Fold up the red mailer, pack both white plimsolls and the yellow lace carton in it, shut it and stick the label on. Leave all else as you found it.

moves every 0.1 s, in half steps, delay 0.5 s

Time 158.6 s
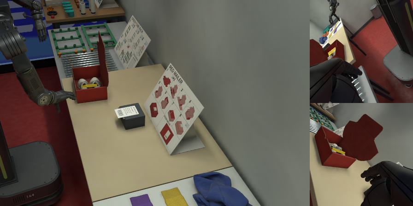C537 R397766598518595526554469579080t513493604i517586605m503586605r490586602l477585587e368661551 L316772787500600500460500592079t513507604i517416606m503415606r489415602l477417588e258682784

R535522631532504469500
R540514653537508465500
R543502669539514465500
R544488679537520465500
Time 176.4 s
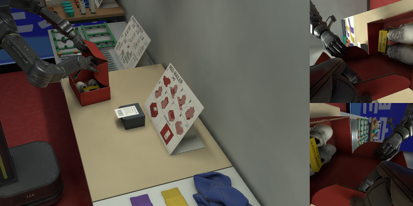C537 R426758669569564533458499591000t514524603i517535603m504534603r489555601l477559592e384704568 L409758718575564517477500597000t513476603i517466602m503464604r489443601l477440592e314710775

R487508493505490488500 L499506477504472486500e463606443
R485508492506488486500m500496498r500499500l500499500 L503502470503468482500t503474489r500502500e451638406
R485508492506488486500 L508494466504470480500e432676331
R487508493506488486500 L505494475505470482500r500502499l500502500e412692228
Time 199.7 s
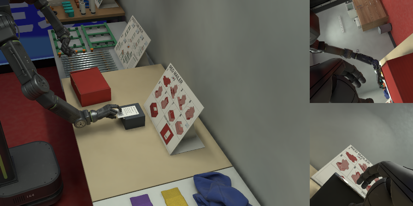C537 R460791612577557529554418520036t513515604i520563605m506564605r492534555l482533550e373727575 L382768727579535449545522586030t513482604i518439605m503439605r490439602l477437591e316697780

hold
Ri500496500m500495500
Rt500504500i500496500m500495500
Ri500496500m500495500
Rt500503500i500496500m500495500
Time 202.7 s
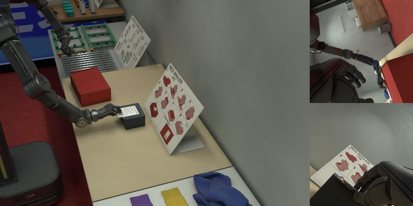C537 R461790613577557529554418520000t513536603i520548606m505549604r492533550l483533546e374726576 L382768727579535449545522586030t513482604i518439605m503439605r490439602l477437591e316697780

R497494499
R497488499r499501499l500501499
R497480499
R496466499t500507498m500496499
R496452499m500497499r500501499
R496438499
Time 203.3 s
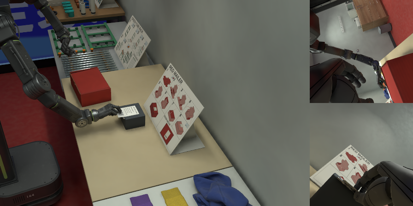C537 R461790613577557529554418520000t513536603i520548605m505548604r492534548l482534544e374726576 L382768727579535449545522586030t513482604i518439605m503439605r490439602l477437591e316697780

R496428499
R498420501t501508497m499496499r500501500
R501414502
R498430501
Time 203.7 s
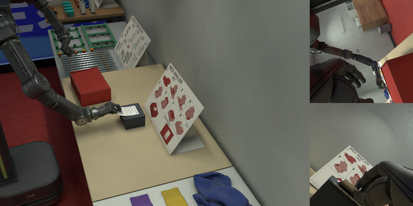C537 R461785613577558528554418520000t512536603i519545605m505546604r491535547l482535543e374722571 L382768727579535449545523586030t513482604i518439605m503439605r490439602l477437591e316697780

R498458501
R496482501
R498494501
hold
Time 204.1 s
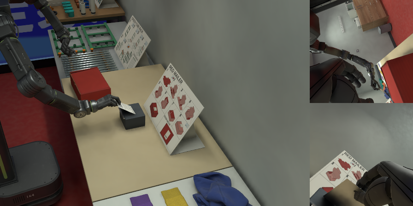C537 R461773613577558528554418520000t512536603i519545605m505546604r492536547l482535543e373715565 L382768727579535449546522586030t513482604i518439605m503439605r490439602l477437591e316697780

hold
R473476534 L515500483493472517500t500495500i500505500m500505500r500505500l500505500
R448454569501498497500 L533502466484446535500
R429444594501496497500 L542504455477430545500t500495500i500505500m500505500l500505500
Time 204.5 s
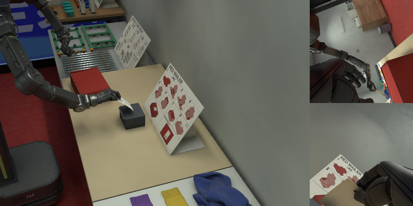C537 R461766613577558529554418520000t512536603i519545605m504546604r492536547l482535543e373709561 L382768727579535449545522586030t513482604i518439605m503439605r490439602l477437591e316697780

R421452601501496497500 L546504454473428546500t499500500i500501500m501500500r500503500l500504500
R420462605501496497500e501516510 L547504456471432547500t500493498i500504499m500502499e465564488
R419472608501496497500t500508497i499494498m500496497e502532520 L549504457470440545500t500499500i500502500m500502500
R419480609501494497500e501546529 L550504459468450544500t501494499i500504499m500502500
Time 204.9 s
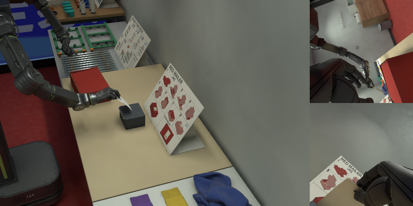C537 R457763618577557529554418520000t512536603i519545605m504546604r492536547l482535543e373707560 L385769725582541460530529591024t513479604i518443605m503443605r490443602l477440591e314698780

R419484609e499556536 L550504459468458544500t501485495i500508498m500504499e480588456
R421490607501496497500e497564543 L548502460467468542500t500498500i500501500m500501500e513556460
R421494603501496497500 L546502458469478541500t499505501i500497501
R423502602501494497500 L548502460471488541500t499509503
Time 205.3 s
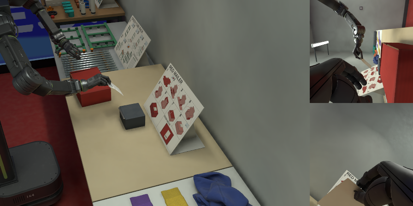C537 R443755637577556530552417521000t512536603i519545605m505546604r492536547l482535543e372709560 L395770718579560486480546586016t513474604i518446605m503445605r490446602l477444591e309708779

R422512604501494497500 L554504464472494543500
R420524605e481578579 L556506464473498546500
R421534603503496497500 L554504464475502548500
R442528575501496497500 L538502473484502535500
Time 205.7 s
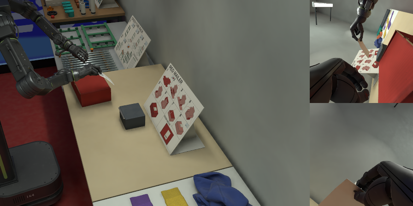C537 R431753654577555532551417521000t512536603i520545605m505546603r492536547l482535543e372717565 L402772712565575489452552571006t513467602i518450604m503447604r490446602l477444591e308718773

R468516539 L519498486491502518500
hold
hold
hold
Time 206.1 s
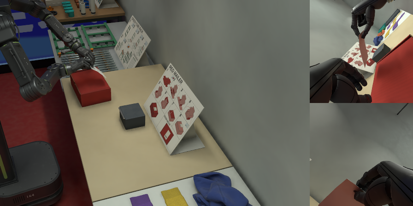C537 R416757675577553535549416522000t512536603i520545605m505546603r492536547l482535543e368734581 L413774704539588475434546559016t512475604i518446605m503447605r490446602l477444591e327711767

hold
hold
hold
R499500498 L499498503
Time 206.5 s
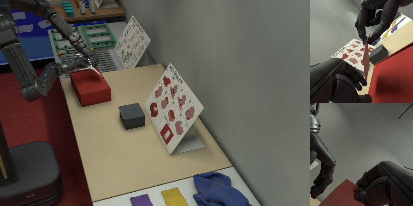C537 R412759680577553536548415522000t512536603i520545605m505546603r492536547l482535543e366738585 L415774702532590471431543558016t512475604i518446605m503447605r490446602l477444591e331710765

hold
hold
L497500499
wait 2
R494526495
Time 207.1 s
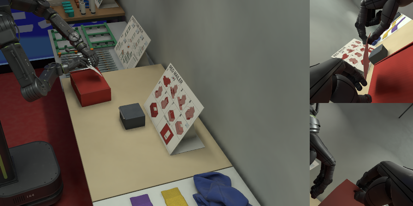C537 R412759680577553536548415522000t512536603i520545605m505546603r492536547l482535543e366738585 L415774702532590471431543558016t512475604i518446605m503447605r490446602l477444591e331710765

R491552492
R484558490501500502500
R480546490499500503500 L499498496
R478538490497500505500e472514498 L506502473
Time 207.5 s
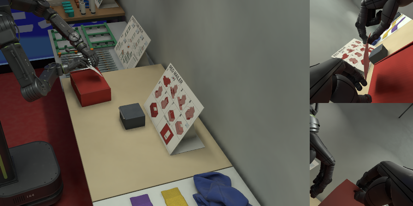C537 R412759680577553536548415522000t512536603i520545605m505546603r492536547l482535543e366737585 L415774702532590471431543558016t512475604i518446605m503447605r490446602l477444591e331710765

R478536490497500505500e470514499 L514506445
R482534491497500509500t499508497m500496499 L520512424
R485532492494500514500 L523516419
R490532495490500522500 L521522420
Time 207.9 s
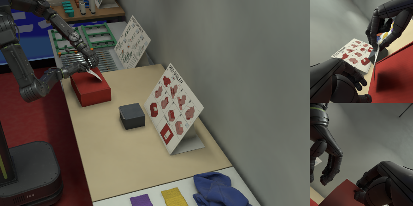C537 R411767679577553536548415522000t512536603i520545605m505546603r492536547l482535543e364739586 L415774702532590471431543558016t512475604i518446605m503447605r490446602l477444591e331710765

R492526496486502528500 L515528428
R496522499482500535500 L508530451
R498516501482500537500 L501528477
R499508503487500525500 L498526494
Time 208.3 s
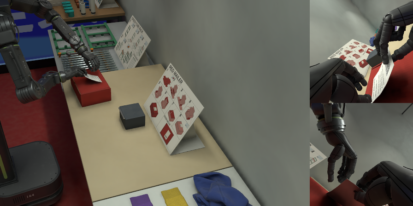C537 R407774677574557535552418524000t512536603i519544605m505546604r492536547l482535543e360741586 L418776692532590471431543558016t512475604i518446605m503447605r490446602l477444591e336710760

R497502503493500513500 L496526501
L496520501
R498498501 Lt500505501
Lt500510502
